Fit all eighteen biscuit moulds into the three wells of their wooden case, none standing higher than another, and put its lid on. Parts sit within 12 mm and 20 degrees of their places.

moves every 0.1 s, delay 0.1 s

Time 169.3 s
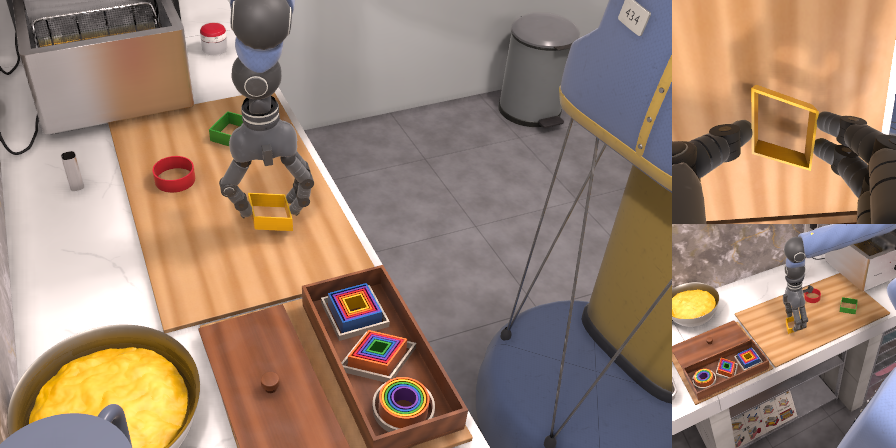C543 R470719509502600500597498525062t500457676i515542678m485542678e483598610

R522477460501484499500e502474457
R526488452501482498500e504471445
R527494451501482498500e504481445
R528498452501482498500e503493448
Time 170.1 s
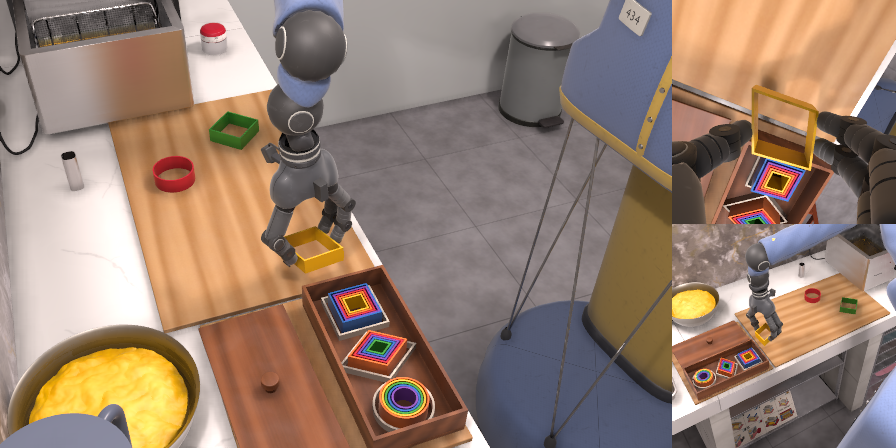C543 R490713472506600505573492567062t500457676i515541678m485542678e486587572

R529499450499482498500e512499450
R528498451499482498500e514500450
R527499452499482498500e516502449
R527500453499483497500e517502452
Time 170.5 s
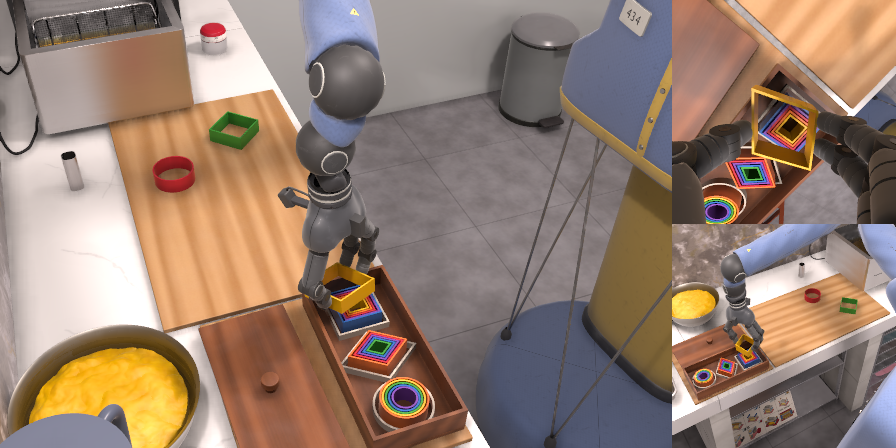C543 R501713451508600506552491585062t500457676i515541678m485542678e491586550

R525500456499484497500
R521502463499487498500
R517504472499490499500
R510506484499494500500
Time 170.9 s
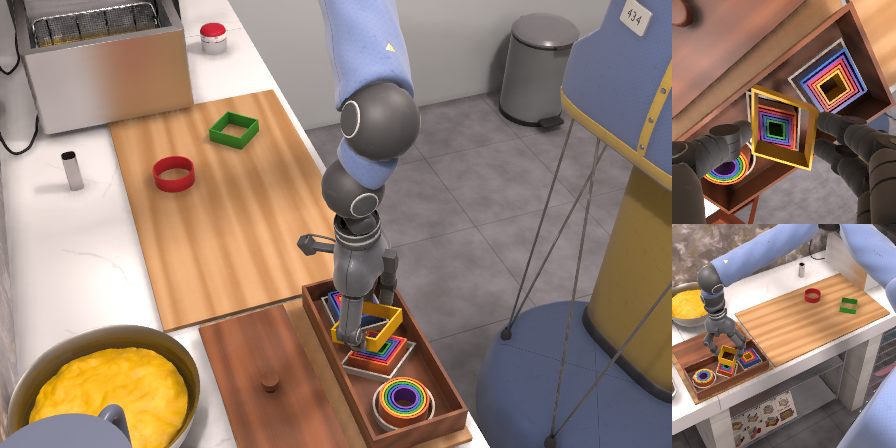C543 R511715433510599508531490594062t500457676i515541678m485541678e500587528

R504506494499497500500
R502504499
R501501500
hold
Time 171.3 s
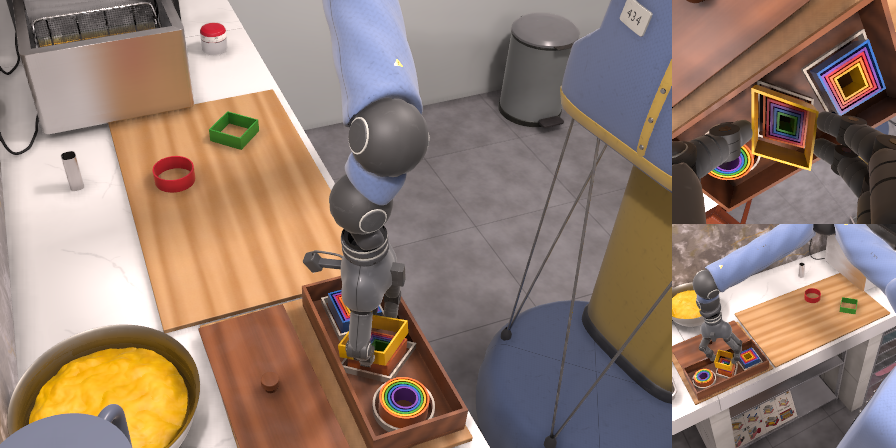C543 R512717431510599507528490595062t500457676i515541678m485541678e500588526

hold
R502499500
R503500501
hold
R503500501499499501500
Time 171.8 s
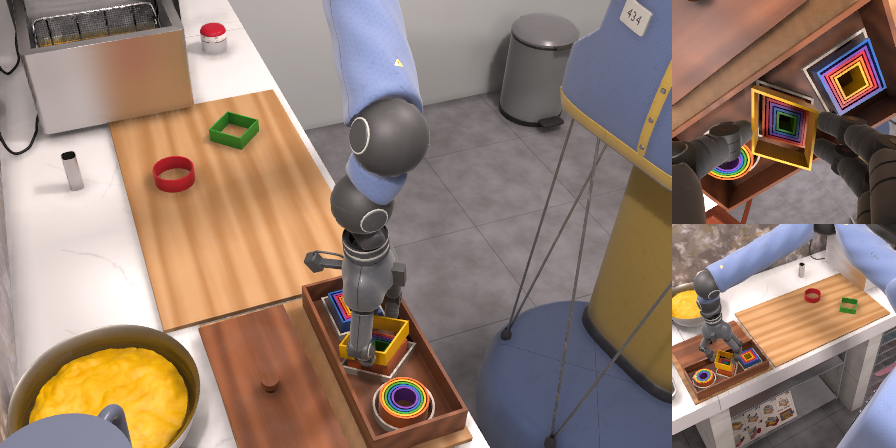C543 R512717431510599507529490595062t500457676i515541678m485541678e500588527

R504502501
R506504502
R507505502500501502500
R506505502499501504500
